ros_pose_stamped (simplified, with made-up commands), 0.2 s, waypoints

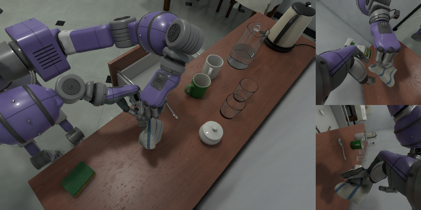R 522 298 1026, 72 18 -67, -7 98 19, 0, tips 15 35 125, 17 51 126, 7 45 63, -10 43 55. L 561 307 1069, 20 -2 -98, -5 100 -3, 35, tips 15 -12 124, 15 -81 125, 7 -44 74, -10 -41 66. Camera 728 101 1545, -32 41 -85, 70 71 8
right_pose: {position: {x: 0.5220, y: 0.2979, z: 1.0259}, orientation: {x: 0.008, y: 0.913, z: 0.101, w: 0.396}}
right_gripper: {position: 0.0000}
right_thumb: {thumb_x: 0.0153, thumb_y: 0.0350, thumb_z: 0.1251}
right_index: {index_x: 0.0167, index_y: 0.0515, index_z: 0.1256}
right_middle: {middle_x: 0.0066, middle_y: 0.0451, middle_z: 0.0626}
right_ring: {ring_x: -0.0100, ring_y: 0.0427, ring_z: 0.0553}
left_pose: {position: {x: 0.5612, y: 0.3074, z: 1.0691}, orientation: {x: -0.028, y: 0.994, z: -0.014, w: 0.102}}
left_gripper: {position: 0.0349}
left_thumb: {thumb_x: 0.0151, thumb_y: -0.0124, thumb_z: 0.1242}
left_index: {index_x: 0.0151, index_y: -0.0811, index_z: 0.1250}
left_middle: {middle_x: 0.0065, middle_y: -0.0436, middle_z: 0.0745}
left_ring: {ring_x: -0.0103, ring_y: -0.0406, ring_z: 0.0655}

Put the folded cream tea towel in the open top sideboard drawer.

right_pose: {position: {x: 0.5220, y: 0.2981, z: 1.0259}, orientation: {x: 0.008, y: 0.913, z: 0.101, w: 0.396}}
right_thumb: {thumb_x: 0.0165, thumb_y: 0.0530, thumb_z: 0.1194}
right_index: {index_x: 0.0197, index_y: 0.0343, index_z: 0.1188}
right_middle: {middle_x: 0.0066, middle_y: 0.0449, middle_z: 0.0632}
right_ring: {ring_x: -0.0099, ring_y: 0.0419, ring_z: 0.0559}
left_pose: {position: {x: 0.5560, y: 0.3426, z: 1.0743}, orientation: {x: -0.032, y: 0.985, z: -0.049, w: 0.165}}
left_thumb: {thumb_x: 0.0149, thumb_y: -0.0121, thumb_z: 0.1244}
left_index: {index_x: 0.0152, index_y: -0.0809, index_z: 0.1250}
left_middle: {middle_x: 0.0066, middle_y: -0.0437, middle_z: 0.0740}
left_ring: {ring_x: -0.0103, ring_y: -0.0406, ring_z: 0.0656}
